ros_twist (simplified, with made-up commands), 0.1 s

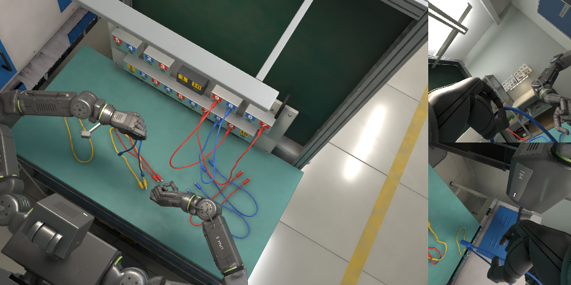R 387 -110 255, 53 75 -41, -82 58 0, 14, tips 14 21 91, 14 58 92, 6 36 63, -8 34 56, -18 34 49. L 443 -14 416, 9 -73 -68, -14 67 -73, 0, tips 15 -30 91, 16 -43 92, 6 -38 53, -9 -36 47, -18 -35 42. Base. Camera 16 -312 1710, 38 8 -92, 49 -86 13

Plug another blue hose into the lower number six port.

right_twist: {linear: {x: 0.000, y: 0.000, z: 0.000}, angular: {x: 0.00, y: 0.00, z: 0.00}}
right_gripper: {position: 0.014}
right_thumb: {thumb_x: 0.000, thumb_y: 0.000, thumb_z: 0.000}
right_index: {index_x: 0.000, index_y: 0.000, index_z: 0.000}
right_middle: {middle_x: 0.000, middle_y: 0.000, middle_z: 0.000}
right_ring: {ring_x: 0.000, ring_y: 0.000, ring_z: 0.000}
right_little: {little_x: 0.000, little_y: 0.000, little_z: 0.000}
left_twist: {linear: {x: 0.000, y: 0.000, z: 0.000}, angular: {x: 0.00, y: 0.00, z: 0.00}}
left_gripper: {position: 0.000}
left_thumb: {thumb_x: 0.000, thumb_y: 0.000, thumb_z: 0.000}
left_index: {index_x: 0.000, index_y: 0.000, index_z: 0.000}
left_middle: {middle_x: 0.000, middle_y: 0.000, middle_z: 0.000}
left_ring: {ring_x: 0.000, ring_y: 0.000, ring_z: 0.000}
left_little: {little_x: 0.000, little_y: 0.000, little_z: 0.000}
cmd_vel: {linear: {x: 0.000, y: 0.000}, angular: {z: 0.00}}
